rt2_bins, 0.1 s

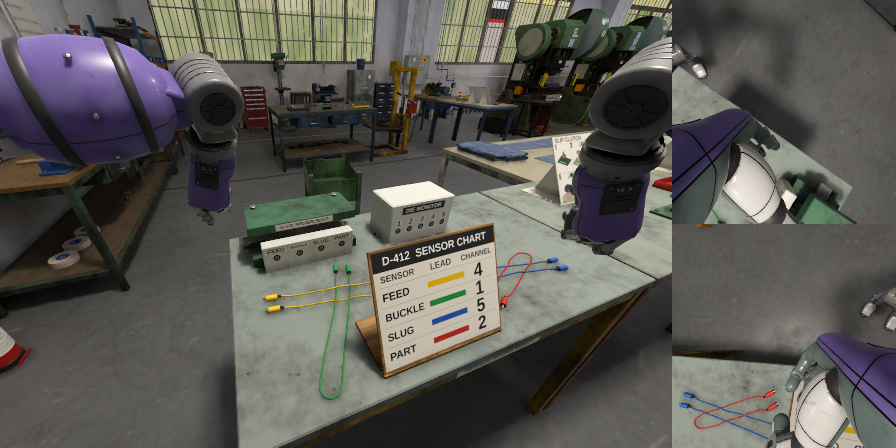R 582 -309 325, 81 -20 -55, -58 -20 -79, 15, tips 17 25 106, 17 68 108, 6 43 74, -10 40 66. L 593 314 319, 80 31 -51, 57 -13 81, 72, tips 15 12 123, 15 -106 124, 6 -43 74, -10 -40 66. Base. Head 9 31. Camera 171 14 527, 85 13 -52, 16 -99 0

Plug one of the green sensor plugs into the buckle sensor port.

0 131 126 126 129 126 117 214 128 128 128 128 128 128 128 128 128 128 128 128 128 128 128 128 128 128 64 128 128 128 128 128 128 128 128 128 128 128 128 128 128 128 128 128
